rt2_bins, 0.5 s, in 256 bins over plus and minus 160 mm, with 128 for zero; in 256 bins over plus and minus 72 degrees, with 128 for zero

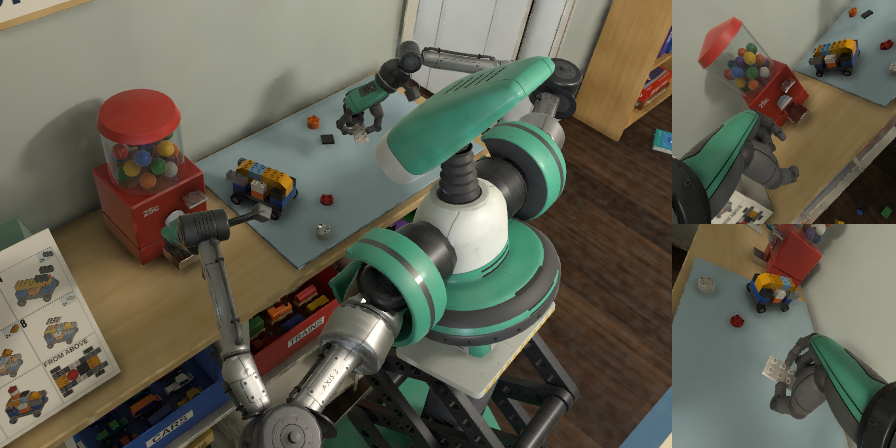R 482 -227 97, -1 -1 -100, 60 80 -1, 16, tips 17 25 107, 17 67 108, 6 45 62, -10 43 56, -22 42 51. L 394 333 178, 0 0 -100, -93 38 0, 29, tips 15 -17 124, 15 -77 125, 6 -44 74, -10 -41 66, -22 -39 60. Base. Camera -280 829 1140, 42 -55 -72, -75 -66 6

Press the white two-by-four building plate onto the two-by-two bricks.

0 157 234 139 128 129 177 254 128 128 128 128 128 128 128 128 128 128 128 128 128 128 128 128 128 128 128 128 128 177 128 128 128 128 128 128 128 128 128 128 128 128 128 128 128 128 128 128
